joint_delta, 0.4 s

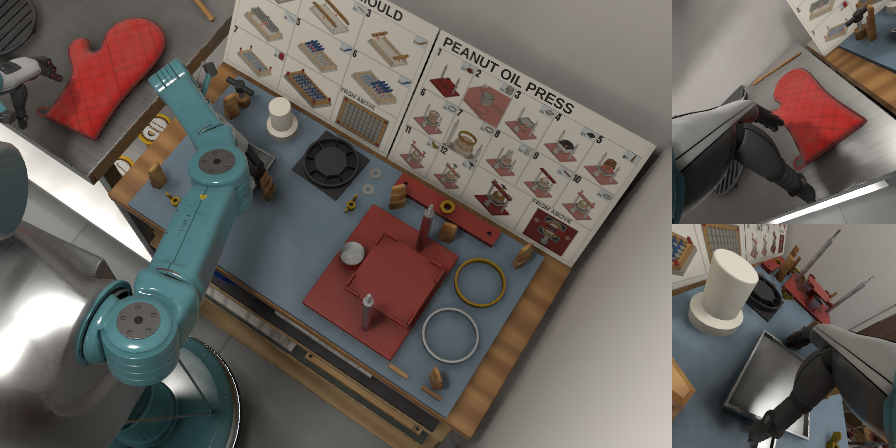R joints 77 -4 -99 49 69 -108 162, 490 -98 32, -1 -2 -100, -27 -96 2, 96, tips 15 -25 115, 21 121 115, 4 120 117. L joints 11 39 -8 134 28 -92 31, 415 282 122, 0 0 -100, -100 0 0, 96, tips 15 12 123, 21 -106 124, 4 -106 125. Torso joints 362. Base. Camera -57 -578 1387, 34 16 -92, 42 -91 -1

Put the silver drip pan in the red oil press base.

R482491503477479512487500t500499499i500500500m500500500 L499500500499499501500500t500500500m500500500 B500500500
